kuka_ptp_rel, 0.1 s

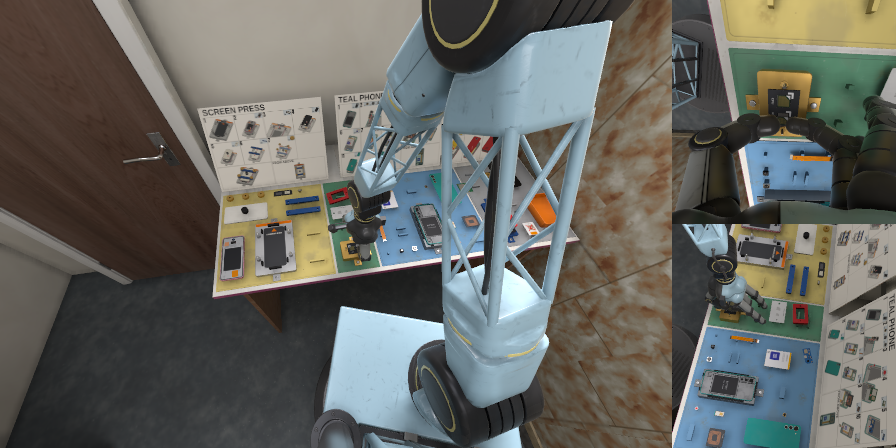R joints -27 27 3 139 -5 15 16, 428 209 33, 0 0 -100, 95 32 0, 6, tips 0 -17 158, 30 108 169, 0 12 160, -30 113 167. Torso joints 530. Camera 9 215 816, 53 9 -84, 17 -99 0

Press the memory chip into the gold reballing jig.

PTP_REL {A1 -0.11, A2 0.12, A3 -0.06, A4 0.04, A5 -0.02, A6 -0.18, A7 0.07}
GRIP(0.0)
